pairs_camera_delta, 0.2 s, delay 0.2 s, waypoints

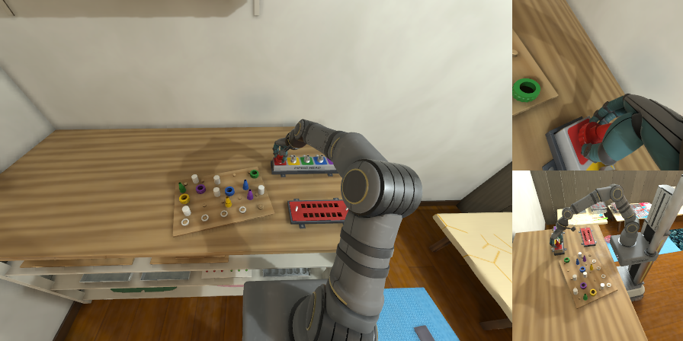R 98 -52 775, 0 70 71, -43 -64 63, 27, tips 10 19 104, 20 58 105, 6 60 106. Base. Camera 583, 0 -70 -72

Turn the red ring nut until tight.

position x=+1 y=+0 z=+0 rotation rx=+0.0 ry=-4.6 rz=-4.9 grip=-15 thumb thumb_x=+6 thumb_y=+18 thumb_z=-4 index index_x=-1 index_y=-8 index_z=-2 middle middle_x=+0 middle_y=-13 middle_z=-4 | base forward=+0 left=+0 turn_left=+0.0
